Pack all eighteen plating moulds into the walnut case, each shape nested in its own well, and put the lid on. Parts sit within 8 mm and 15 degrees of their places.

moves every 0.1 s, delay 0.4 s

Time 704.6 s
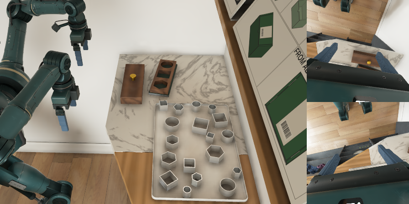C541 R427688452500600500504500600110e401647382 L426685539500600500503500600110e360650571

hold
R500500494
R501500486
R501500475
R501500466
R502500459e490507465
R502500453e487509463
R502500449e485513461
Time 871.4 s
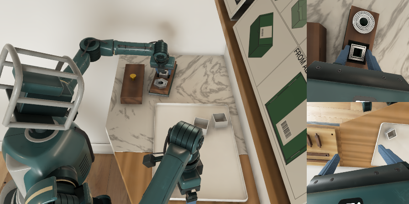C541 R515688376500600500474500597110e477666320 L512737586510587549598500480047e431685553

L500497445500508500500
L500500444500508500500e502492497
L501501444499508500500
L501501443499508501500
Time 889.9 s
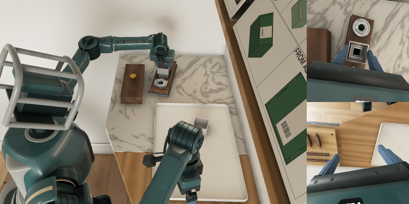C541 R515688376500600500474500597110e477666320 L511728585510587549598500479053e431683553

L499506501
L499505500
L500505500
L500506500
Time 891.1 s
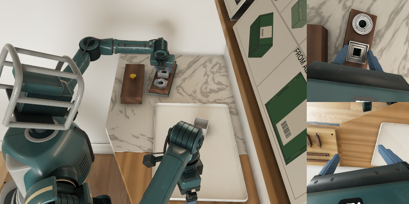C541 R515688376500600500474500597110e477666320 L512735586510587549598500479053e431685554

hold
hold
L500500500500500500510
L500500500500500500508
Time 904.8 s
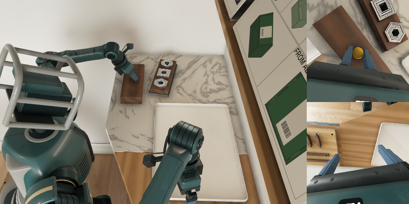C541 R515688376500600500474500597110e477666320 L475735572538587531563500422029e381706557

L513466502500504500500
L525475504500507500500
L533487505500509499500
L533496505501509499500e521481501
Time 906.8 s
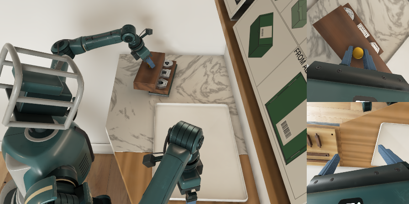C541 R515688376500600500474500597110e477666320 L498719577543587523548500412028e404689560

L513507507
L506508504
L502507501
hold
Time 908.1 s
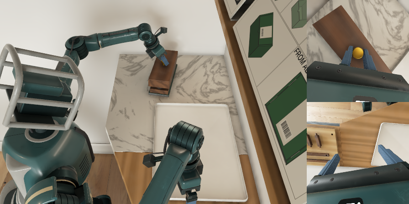C541 R515688376500600500474500597110e477666320 L513723585543587524548500412028e416686558

L500504499
L500505500
L500505501
L500505501500500501500
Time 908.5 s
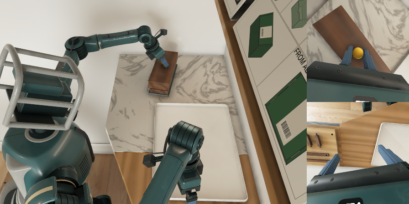C541 R515688376500600500474500597110e477666320 L512725585544586526547502412028e415687558

L500506501500500501500
L500508501
L500509500499500501500
L500504499
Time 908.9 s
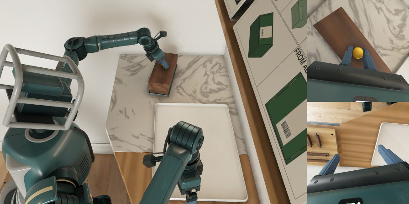C541 R514688376500600500474500597110e477666320 L513727585544586525547502412029e415688559

L500503500
L500504500
L499505500499500500500
L499503500
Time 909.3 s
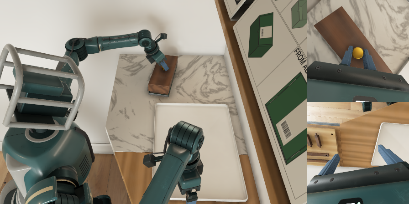C541 R515688376500600500474500597110e477666320 L513730585543587525547501412028e415689559

hold
hold
L500501500499500500513
hold
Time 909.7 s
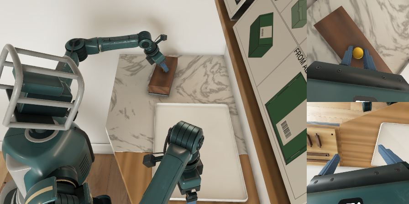C541 R515688376500600500474500597110e477666320 L513732585543587524547501412029e415690559

L500500500
L500500500500500500500e499495499
L500495500500500500538e501494499
L501483499
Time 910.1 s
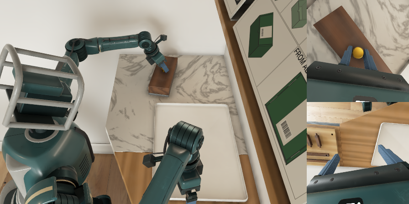C541 R515688376500600500474500597110e477666320 L513732585543587524547501412041e415690559

L500471499
L497461498
L494457497
L492461496
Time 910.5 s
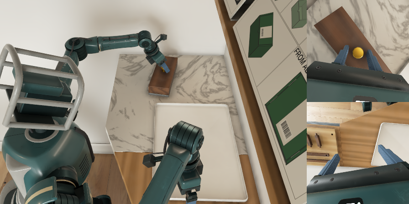C541 R515688376500600500474500597110e477666320 L513729585543587524547500412059e415688558

L492468496
L494476497
L496484498
L498493498
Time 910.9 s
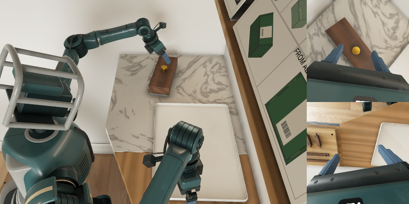C541 R515688376500600500474500597110e477666320 L510712584543587524547500412080e415683557

L499498499
hold
hold
hold
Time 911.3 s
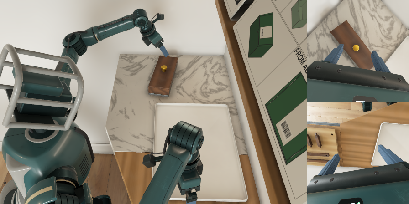C541 R515688376500600500474500597110e477666320 L508704583543587524547500412080e415682557

hold
hold
hold
hold
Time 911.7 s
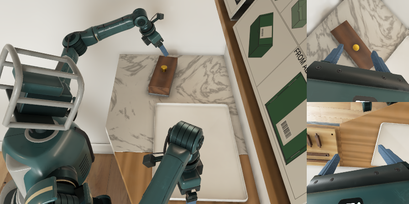C541 R515688376500600500474500597110e477666320 L508704583543587524547500412080e414682557

hold
hold
hold
hold
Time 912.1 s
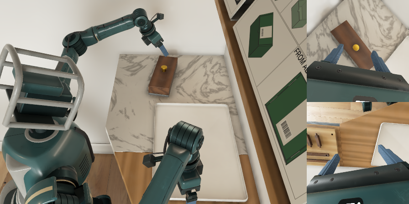C541 R515688376500600500474500597110e477666320 L508704583543587524547500412080e414682557

done
